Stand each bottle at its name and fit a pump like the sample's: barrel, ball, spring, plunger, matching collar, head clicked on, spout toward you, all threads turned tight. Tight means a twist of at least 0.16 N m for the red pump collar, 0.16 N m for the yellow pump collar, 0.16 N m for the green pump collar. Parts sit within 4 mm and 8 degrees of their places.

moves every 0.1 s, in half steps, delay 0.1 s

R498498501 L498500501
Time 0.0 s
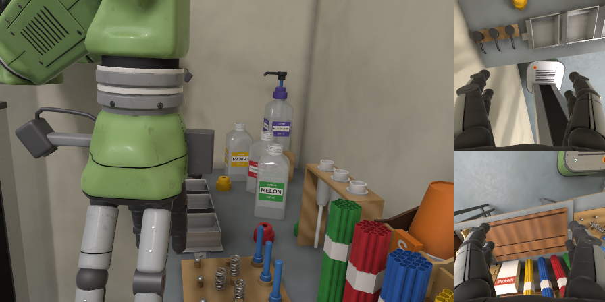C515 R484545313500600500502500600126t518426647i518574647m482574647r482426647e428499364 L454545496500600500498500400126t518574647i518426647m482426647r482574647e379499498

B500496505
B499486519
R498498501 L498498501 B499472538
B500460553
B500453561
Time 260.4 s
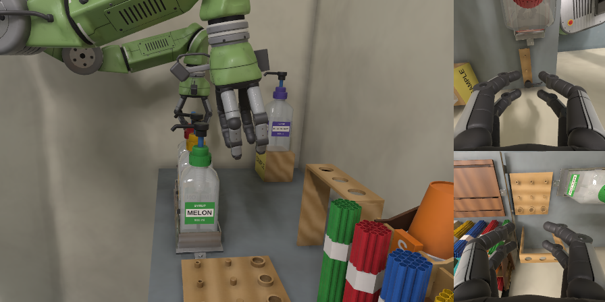C515 R507531383520598503485500599046t518469646i518531646m482531646r482469646e420490383 L476557521499600508400500494028t519522647i518478646m482478647r482522647e405505489

L496592589508488498500
L498592583508490498500
L498578568506492499500
L500558551504494500500
L500530527504496498500
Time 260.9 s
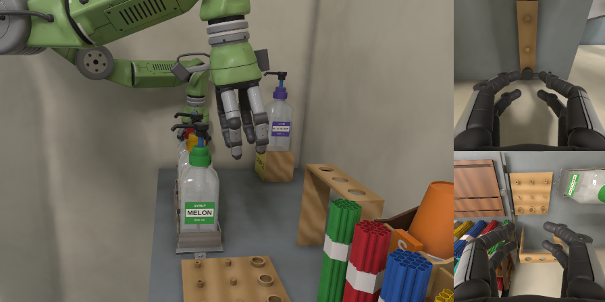C515 R507531383520598503485500599046t518469646i518531646m482531646r482469646e420490383 L476579541497599513401499485028t519522647i518478646m482478647r482522647e409507497

hold
L499498498
hold
L499502498
L502520499500502500500
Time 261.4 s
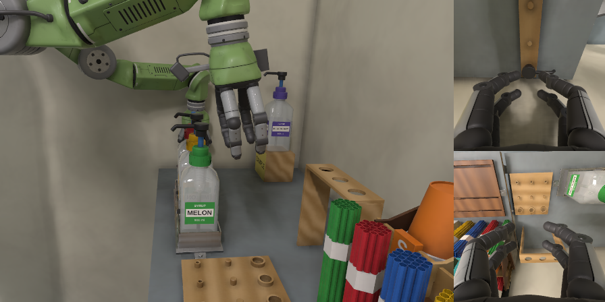C515 R507531383520598503485500599046t518469646i518531646m482531646r482469646e420490383 L476580542498599514401500484028t519522647i518478646m482478647r482522647e409507497

L504540498t500497500i500503500m500503500r500497500
L501550497t500492500i500508500m500508500r500491500
L499548498t500498499i500502499m500502499r500497499
L497528499t500494498i500510497m500510497r500490497
L497508499t500496500i500504500m500504500r500496500
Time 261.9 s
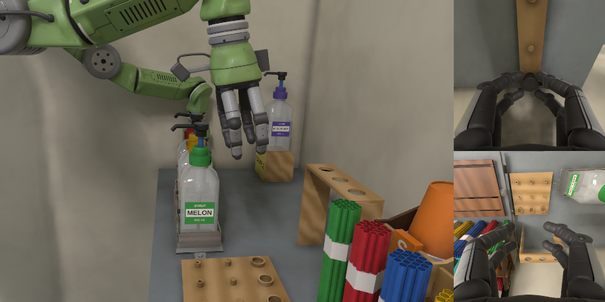C515 R507531383520598503485500599046t518469646i518531646m482531646r482469646e420490383 L476591542498599513401500485018t519517646i518484645m482484646r482516646e412506498

Lt500497501i500502501m500503501
L496500497502500499500t500498501i500497501m500502501r500503501
L497500499t500499499i500502499m500503499r500497499
Lt500493496i500511495m500511495r500488495
Lt500488494i500519491m500518491r500480491
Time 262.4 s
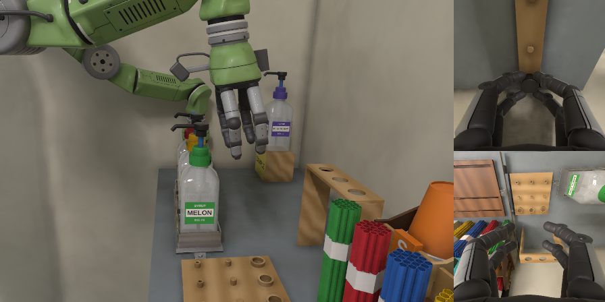C515 R507531383520598503485500599046t518469646i518531646m482531646r482469646e420490383 L476591542498599514401500485010t519513645i518487645m482489645r482512646e412507498

Lt500487495i500519492m500519491r500481491
Lm500514493r500485493
Lt499488495m500510496r500488495
Li500518492
L499498498
